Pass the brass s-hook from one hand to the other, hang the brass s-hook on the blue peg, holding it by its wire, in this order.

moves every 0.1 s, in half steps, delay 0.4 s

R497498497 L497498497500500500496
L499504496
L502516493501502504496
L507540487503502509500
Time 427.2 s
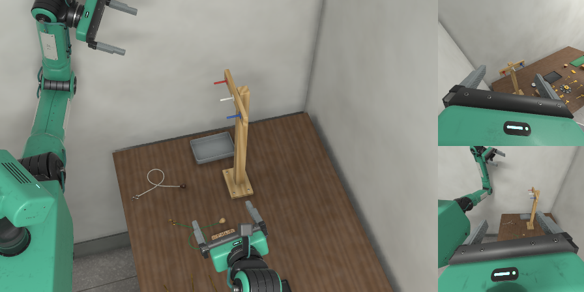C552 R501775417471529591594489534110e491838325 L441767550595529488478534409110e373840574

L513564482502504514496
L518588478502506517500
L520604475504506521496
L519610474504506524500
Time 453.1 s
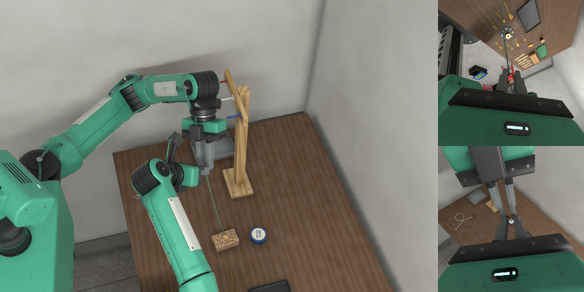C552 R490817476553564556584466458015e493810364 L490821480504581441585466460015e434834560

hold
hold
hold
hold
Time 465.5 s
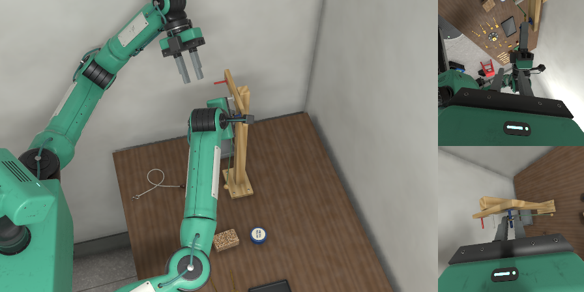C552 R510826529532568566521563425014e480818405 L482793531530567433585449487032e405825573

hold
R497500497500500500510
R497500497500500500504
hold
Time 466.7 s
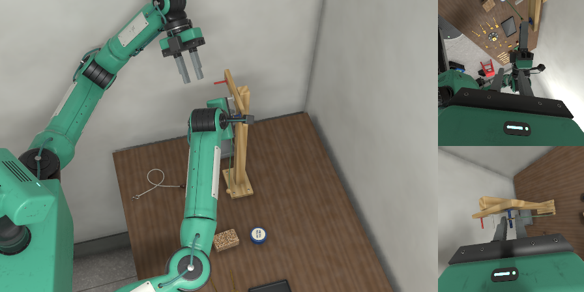C552 R510826529532568566521563425018e480818405 L482793531530567433585449487032e405825573

hold
hold
hold
hold
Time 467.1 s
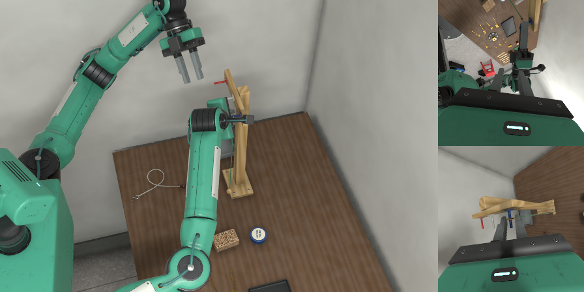C552 R510826529532568566521563425018e480818405 L482793531530567433585449487032e405825573

hold
hold
hold
R497498497500500500510
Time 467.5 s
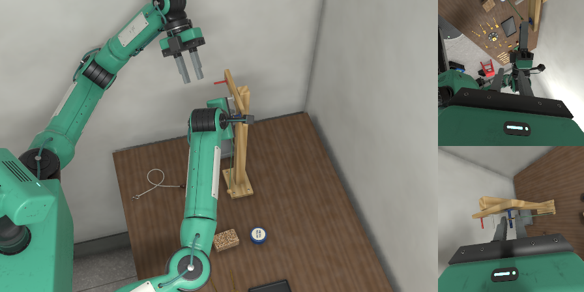C552 R510826529532568566521563425018e480818405 L482793531530567433585449487032e405825573

hold
hold
hold
R496496496
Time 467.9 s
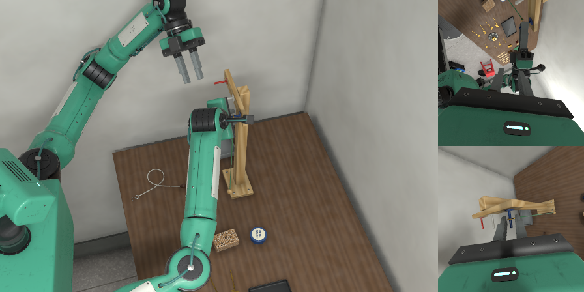C552 R510826529532568566521563425024e480818405 L482793531530567433585449487032e405825573

R495492491
R488488487500500500507
R478484480
R461480471500500500511
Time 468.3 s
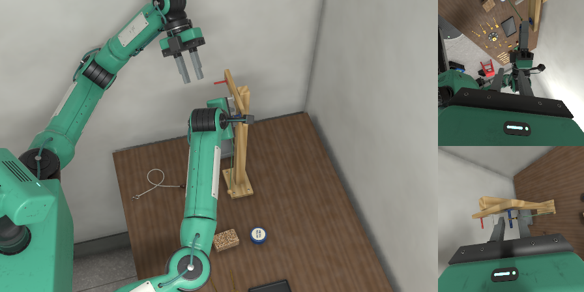C552 R510826529532568566521563425028e480818405 L482793531530567433585449487032e405825573

R443478463
R429478460
R422480461
R434484469
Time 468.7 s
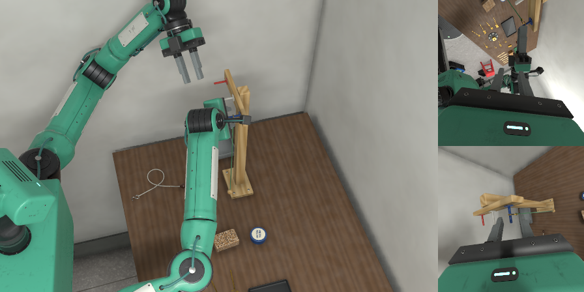C552 R506823525532568566521563425045e482817402 L482793531530567433585449487032e405825573

R454490478
R473494487
hold
hold
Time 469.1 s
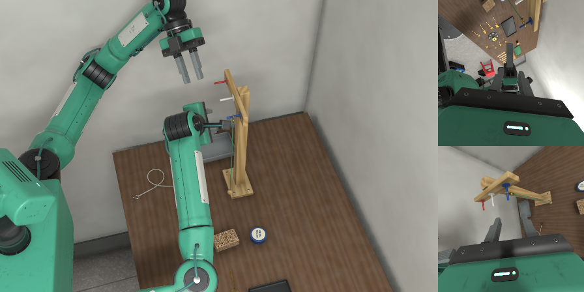C552 R492819518532568566521563425045e484816396 L482793531530567433585449487032e405825573

hold
hold
hold
hold
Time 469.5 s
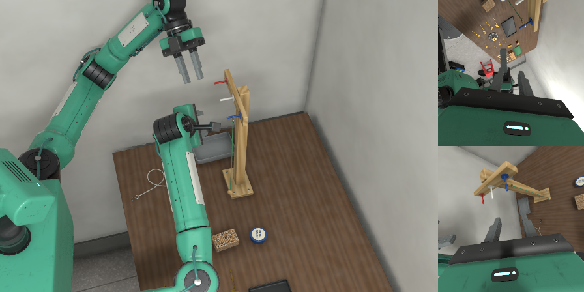C552 R489819517532568566521563425045e485816396 L482793531530567433585449487032e405825573

hold
hold
hold
hold
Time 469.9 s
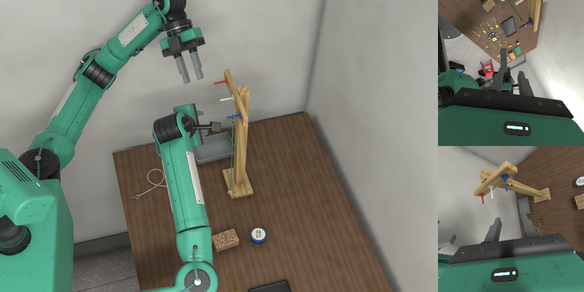C552 R489819517532568566521563425045e485816396 L482793531530567433585449487032e405825573

hold
hold
hold
hold
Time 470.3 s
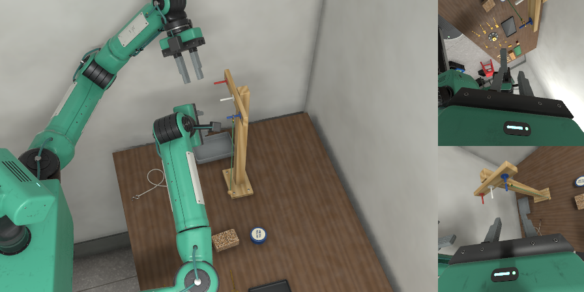C552 R489819517532568566521563425045e485816396 L482793531530567433585449487032e405825573

hold
hold
hold
hold
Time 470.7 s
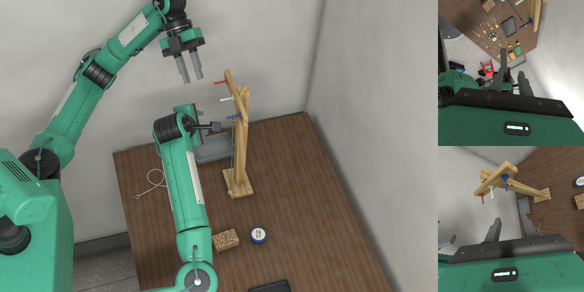C552 R489819517532568566521563425045e485816396 L482793531530567433585449487032e405825573

hold
hold
hold
hold
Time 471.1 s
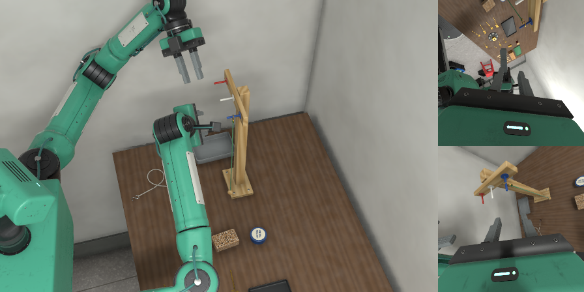C552 R489819517532568566521563425045e485816396 L482793531530567433585449487032e405825573

done
